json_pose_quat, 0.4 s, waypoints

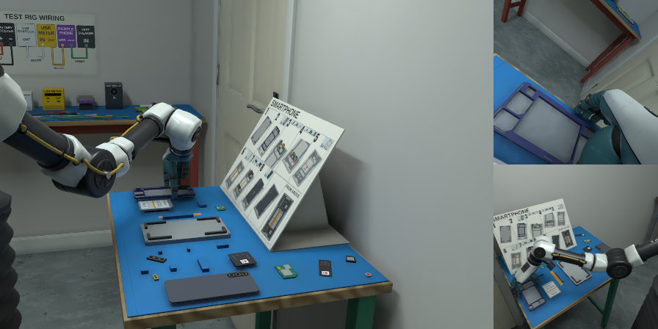R 670 -144 21, 1 1 -100, 77 63 1, 86, tips 15 -4 124, 21 98 125, 4 98 125, -12 98 122, -28 98 105. Base. Camera -452 -801 480, 89 35 -28, 38 -93 4
{"arm": {"position": [0.670, -0.144, 0.021], "rotation": [0.003, 0.429, 0.903, 0.006], "gripper": 0.086, "thumb": [0.015, -0.004, 0.124], "index": [0.021, 0.098, 0.125], "middle": [0.004, 0.098, 0.125], "ring": [-0.012, 0.098, 0.122], "little": [-0.028, 0.098, 0.105]}, "base": [0.000, 0.000, 0.000]}

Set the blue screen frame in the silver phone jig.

{"arm": {"position": [0.670, -0.144, 0.020], "gripper": 0.079, "thumb": [0.015, 0.001, 0.124], "index": [0.021, 0.093, 0.125], "middle": [0.004, 0.093, 0.125], "ring": [-0.012, 0.093, 0.122], "little": [-0.027, 0.096, 0.106]}}
